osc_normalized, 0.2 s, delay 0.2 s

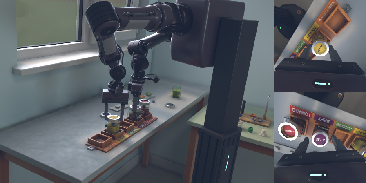R 281 144 917, 0 -1 -100, -64 76 0, 74. L 225 326 913, 0 0 -100, 61 79 0, 55. Base. Camera -722 1136 1421, 68 -67 -29, -68 -73 9

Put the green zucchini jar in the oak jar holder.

[0.077, -0.241, 0.090, -0.002, -0.002, 0.180, -0.35, 0.001, -0.003, -0.008, -0.005, 0.000, -0.703, 0.26, 0.000, 0.000, 0.000]
